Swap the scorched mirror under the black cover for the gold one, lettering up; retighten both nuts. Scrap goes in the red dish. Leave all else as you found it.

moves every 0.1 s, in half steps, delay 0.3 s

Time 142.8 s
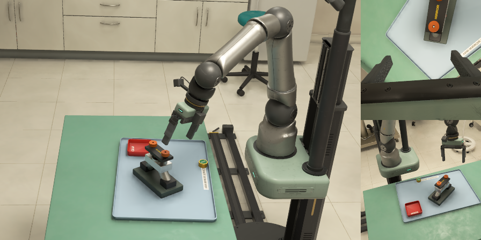C528 R511719634467595499563523574110e588643701

hold
R499500501501510499500
R499500504503524497492
R499500507503548494500
R498502511500576492495
R498502511500596492500
R499502513498604493495
R499500510495604493500
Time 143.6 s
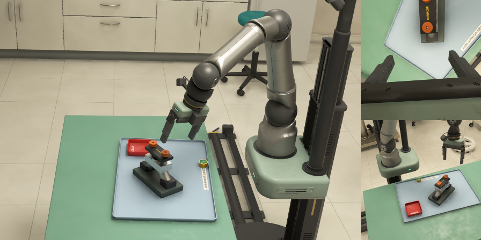C528 R510719635473596510586519547097e585645696

R500500508493604493494
R499502507494606495500
R499502507493606496495
R499500504493606499500
R497500503492606500495e495504493
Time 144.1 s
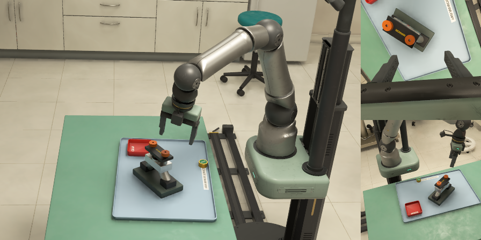C528 R510720638498598521587513452086e577651687

R496502502492606503500
R494500503492606503494
R492500503493604505500
R490500502495604506495
R493500502496604507500
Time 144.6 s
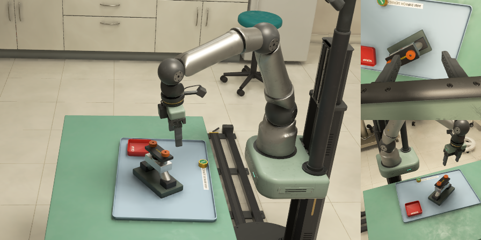C528 R509720639512599507505506400070e576651686

R490500505498606509495
R489500506499606507500
R489500506502606504494e524496495
R489500506504606504500
R492500506506606503495
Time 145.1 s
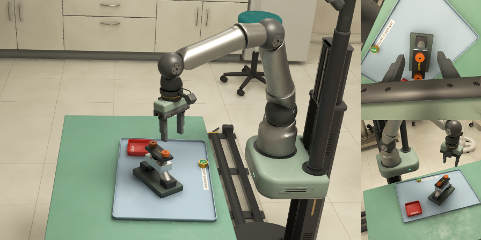C528 R507720640505600494418501442060e581649689

R491500510506606500500
R492500509506606500495
R493502507504604498500
R493502507503600497500
R493506507503582497500
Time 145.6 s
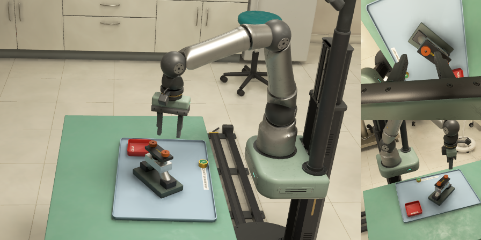C528 R504720642499600497408500539044e585649685

R496512504503556497500
R499510501501530499500
hold
R501500501500502500500
hold
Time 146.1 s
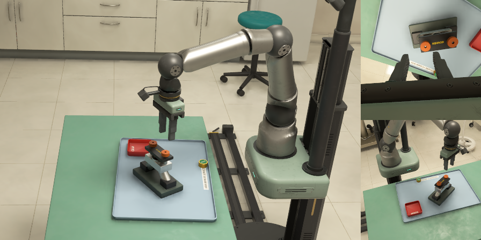C528 R503722643500600500450500587044e585652680

R500500500
R499504504
R499512513e503502497
R499522516
R498534511
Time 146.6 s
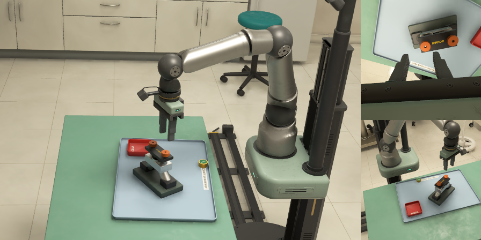C528 R503722644500600500451500587044e585652680

R499544507
R500550503
R500550500
R500548500
R500538500
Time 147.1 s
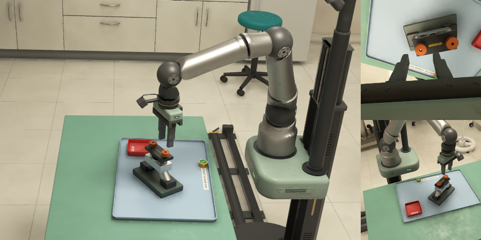C528 R503732647500600500451500587044e585653679

R500524500
R500512500
hold
hold
R500500500500500500460
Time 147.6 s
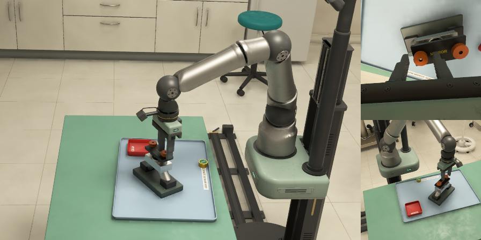C528 R503741647500600500451500587044e584654676

R500500500500500500460
R500500500500500500467
hold
R500500500500490500500
R500500500500450500500
R500500500500412500500
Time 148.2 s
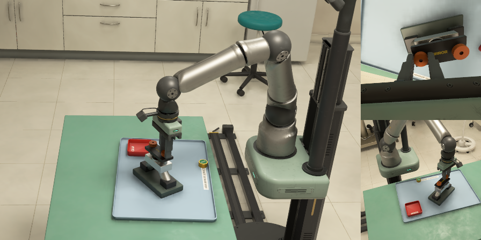C528 R503741646500600500451500587024e583654676

R500500500500396500500
R500500500500394500500
R500500500500394500500
R500500500500394500500
R500500500500394500500
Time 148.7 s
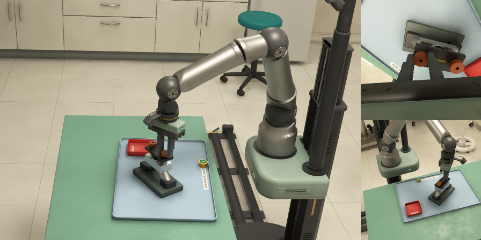C528 R503741646500600500408500539024e581652681

R500500500500394500500
R500500500500394500500
R500500500500394500500
R500500500500394500500
R500500500500394500500e493496510
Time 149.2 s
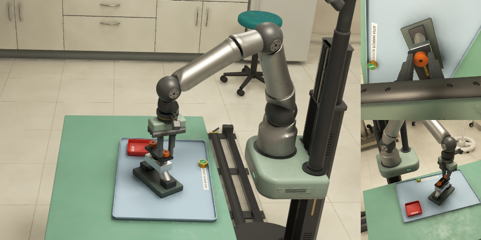C528 R503741646500600500418500443024e577651687

R499500499500396500500
R499498499500394500500
R499498499500394500500
R499498499500394500500
R499498499500394500500
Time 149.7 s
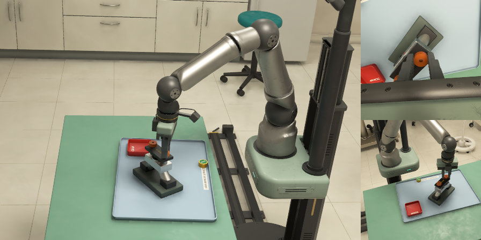C528 R503741646500600500504500400024e575650691

R499498499499392499500
R499498499499394499500
R499498499500394500500
R499498499500394500500
R499498499500394500500
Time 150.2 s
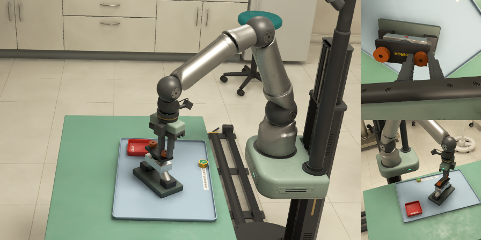C528 R503741647500600500587500451024e572650695

R499498499500394500500
R499498499500394500500e493502507
R500498500500394500500
R500498500500394500500
R500498500501394499500
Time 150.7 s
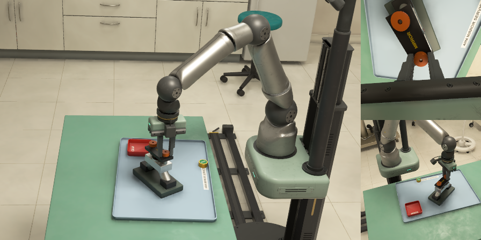C528 R503741647500600500588500547024e569650699

R500498500501394499500
R500498500500394500500
R500498500500398500500
R500498500500416500500
R500498500500434500500
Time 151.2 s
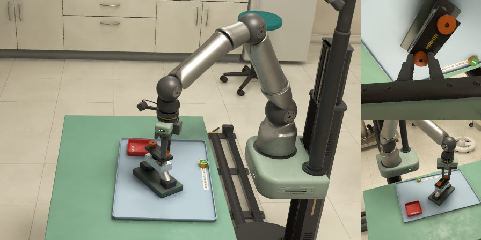C528 R503741646500600500507500600024e566650703

R500498500500442500500
R500498500500454500500e485504516
R500498500500478500500
R500498500500494500500
hold
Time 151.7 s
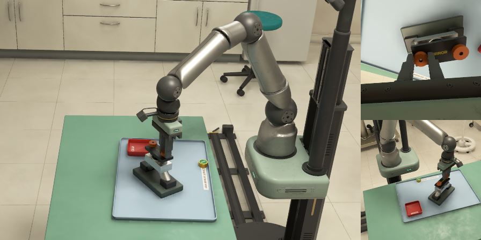C528 R503741646500600500441500581024e563651707

hold
R500498500500502500510
hold
R500498500500500500500
hold
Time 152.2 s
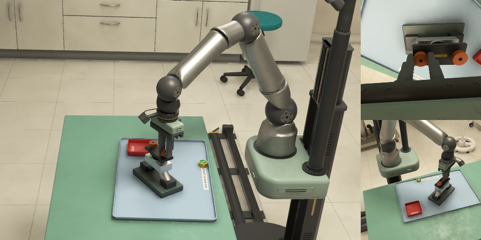C528 R503741646500600500436500577024e562651707

hold
hold
hold
hold
R500500500500520500500
R500500500500562500500
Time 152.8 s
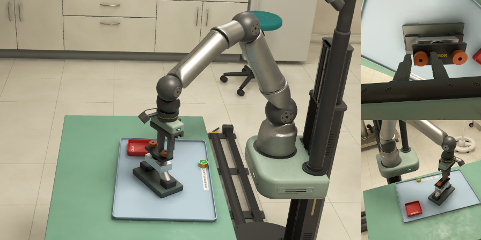C528 R503740646500600500436500577034e563651707

R500500500500594500500
R500500500500606500500
R500500500500606500500
R500500500500606500500
R500500500500606500500
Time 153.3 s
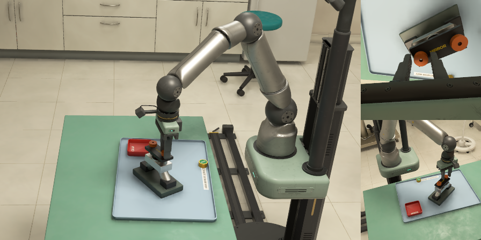C528 R503740646500600500493500600034e565650705

R500500500500606500500
R500500500500606500500
R500500500500606500500
R500500500500606500500
R500500500501606499500
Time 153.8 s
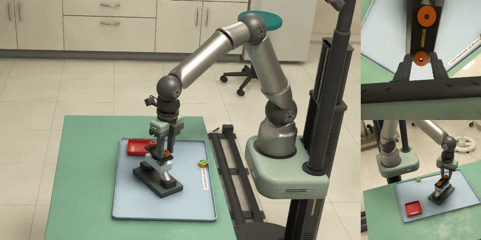C528 R503740646500600500580500559034e568650701

R500502500500606500500
R500502500500606500500
R500500500500606500500
R500500500500606500500
R500500500500606500500
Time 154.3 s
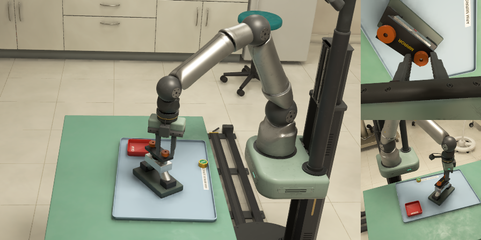C528 R503740646500600500593500463034e570650697

R500500500500606500500
R500500500500606500500
R500500500500606500500e515502481
R500500500500606500500
R501500499500606500500
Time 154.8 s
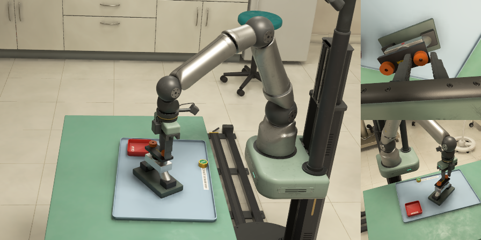C528 R503740646500600500519500402034e573650694

R500500500500604500500
R500500500500606500500
R500500500500606500500
R500500500500606500500
R500502500500606500500
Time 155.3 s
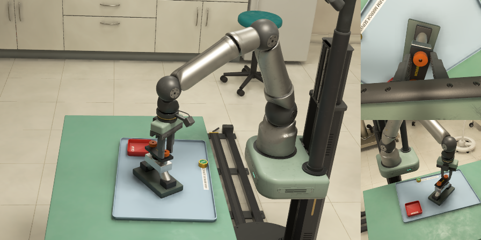C528 R503740646500600500427500432034e576650689

R500502500500606500500
R500500500500606500500
R500500500500606500500
R500500500501606501500
R500500500501606501500e517508472
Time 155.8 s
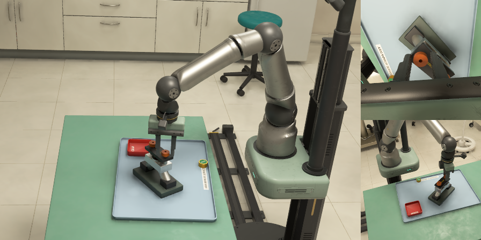C528 R503741646500600500403500526034e579651685

R500500500500584500500
R500500500500542500500
hold
hold
R500500500500500500465
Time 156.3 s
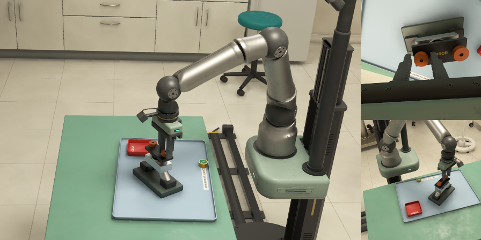C528 R503741646500600500451500587034e582653679

hold
hold
hold
R500500500500478500500
R500500500500436500500
R500500500500406500500
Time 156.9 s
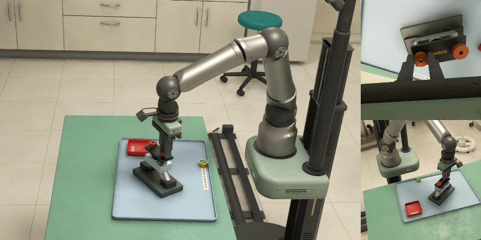C528 R503741646500600500451500587024e582653679

R500500500500396500500
R500500500500394500500
R500500500500394500500
R500500500500394500500
R500500500500394500500
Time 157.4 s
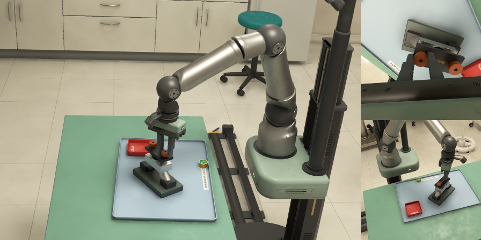C528 R503741646500600500406500533024e579651684

R500500500500394500500
R499500501500394500500
R499500501500394500500
R499500501500394500500
R497500500500396500500
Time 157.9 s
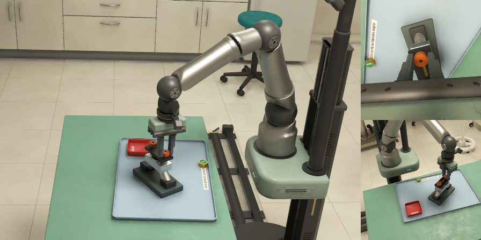C528 R503740646500600500422500438024e576650690

R499500499500394500500
R499500499500394500500
R499500499500394500500
R499498499500394500500
R499498499500394500500e493500507
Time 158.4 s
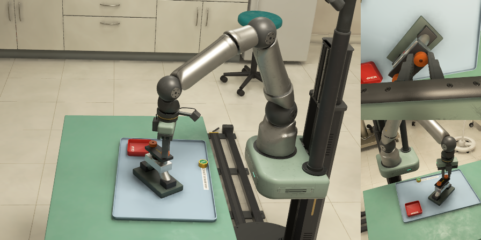C528 R503740646500600500510500401024e573650694

R499498499500394500500
R499498499500394500500
R499498499500394500500
R499498499500394500500
R499498499500394500500
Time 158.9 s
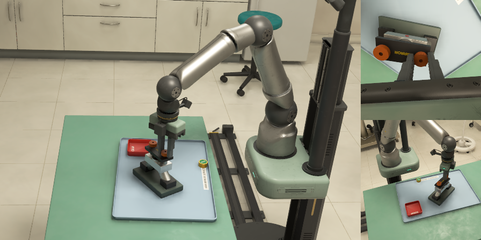C528 R503740647500600500590500456024e570650697

R500498497500392500500
R500498497500394500500
R500498497500394500500
R501498499500394500500
R501498499500394500500
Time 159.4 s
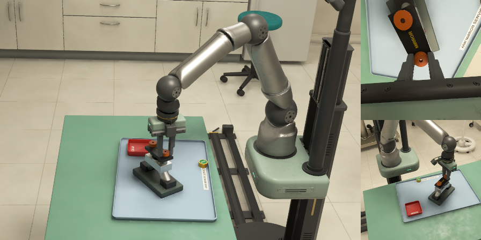C528 R503740647500600500585500553024e567650701

R501498499500394500500
R501498499499394499500
R501498499499394499500e492502512
R500498500500394500500
R500498500500414500500
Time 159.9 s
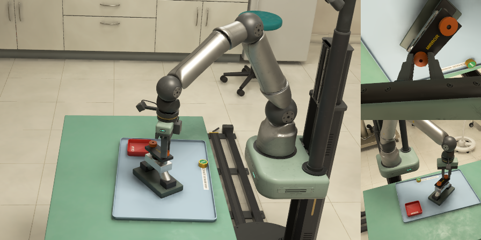C528 R503740646500600500501500600024e564651705

R500498500500456500500
hold
hold
R500498500500500500510
hold
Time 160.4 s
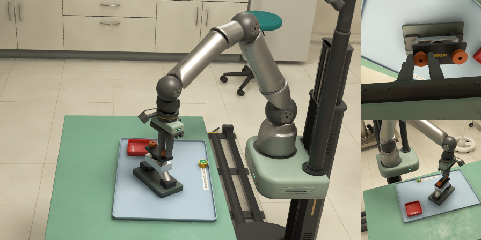C528 R503740646500600500436500577024e562651707

hold
hold
R500500500500506500500
R500500500500542500500
R500500500500582500500
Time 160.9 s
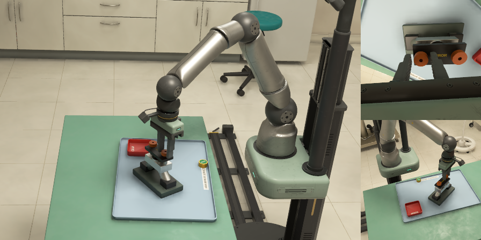C528 R503740646500600500436500577034e562651707

R500500500500602500500
R500500500500606500500
R500500500500606500500
R501500501500606500500
R500500500500606500500
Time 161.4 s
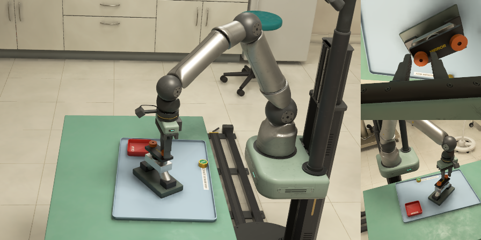C528 R502740646500600500493500600034e565650704

R500500500500604500500
R500500500500606500500
R500500500500606500500
R500502500500606500500
R500502500500606500500
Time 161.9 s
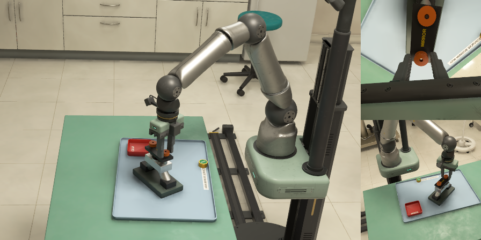C528 R503740646500600500580500560034e568650701

R500500500500606500500
R500500500500606500500
R500500500500606500500e513500480
R500500500500606500500
R501500499500606500500
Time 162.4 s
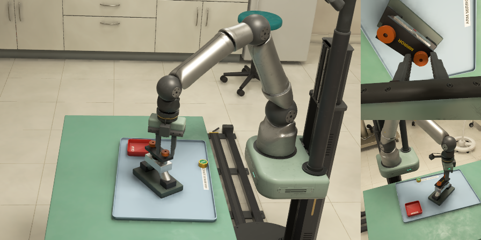C528 R503740646500600500593500463034e570650697

R500500500500606500500
R500500500500604500500
R500500500500606500500
R500502500500606500500
R500502500500606500500
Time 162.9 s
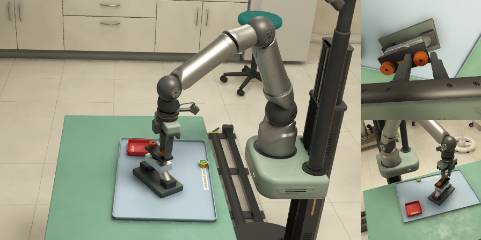C528 R503740646500600500519500402034e574650693

R500500500500606500500
R500498500500606500500
R500500500500606500500
R500500500500606500500
R500500500500606500500
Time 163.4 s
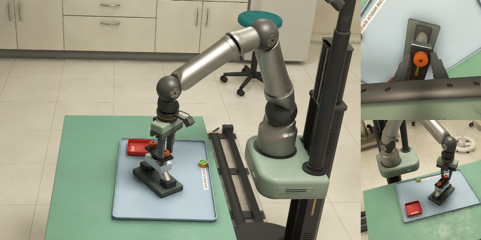C528 R503740646500600500427500432034e576650689

R500500500499606501500e516504477
R500502500500606500500
R500500500500606500500
R499500501500606500500
R500500500500600500500
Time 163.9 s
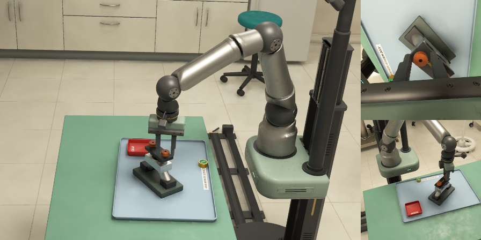C528 R503740646500600500403500526034e579651683

R500500500500564500500
R500500500500524500500
hold
R500500500501500501465
R500500500
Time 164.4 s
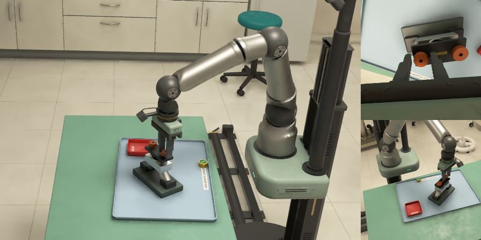C528 R503740646500600500450500587034e582653680

hold
hold
R500500500500494500500
R500500500500458500500
R500500500500418500500
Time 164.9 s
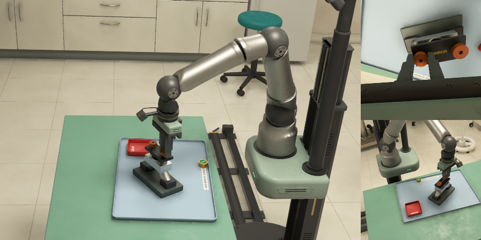C528 R503740646500600500451500587024e582653680

R500500500500400500500
R500500500500394500500
R500500500500394500500
R500500500500394500500
R500500500500394500500
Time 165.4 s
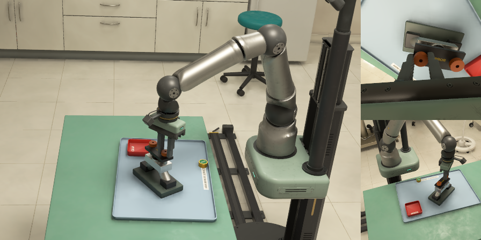C528 R503740646500600500410500543024e579651684

R500500500500394500500
R500500500501394499500
R500500500501394499500
R500500500500394500500
R500500500500394500500
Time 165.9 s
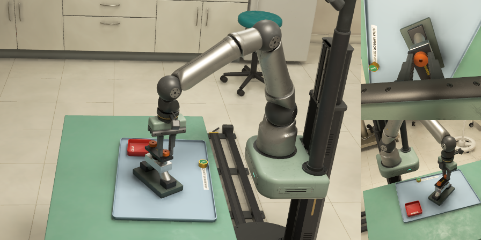C528 R503740646500600500416500446024e576650689

R499498499500394500500
R499498499500394500500
R499498499500394500500
R499498499500394500500
R499498499500394500500e496500507
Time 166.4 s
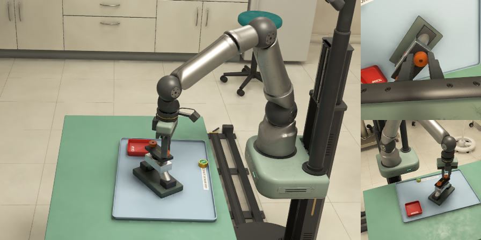C528 R503740646500600500500500400024e573650694

R499498499500394500500
R499498499500394500500
R499498499500394500500
R499498499500394500500
R499498499500394500500
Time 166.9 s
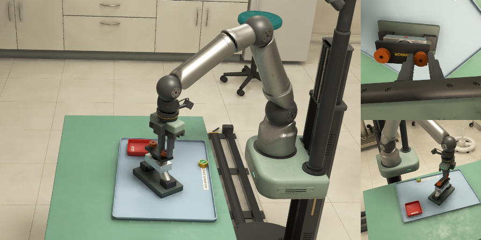C528 R503740647500600500585500447024e571650697

R499498499500394500500
R499498499500394500500
R499498499500394500500
R500498500500394500500
R500498500500394500500
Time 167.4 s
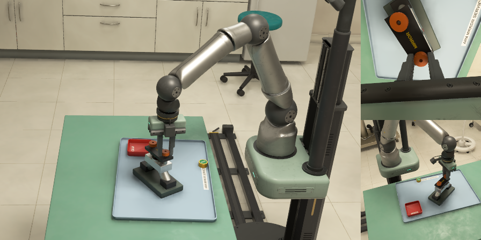C528 R503740647500600500590500543024e568650701

R500498500500394500500
R500498500500394500500
R500498500500394500500
R500498500500394500500
R500498500500398500500e492502509
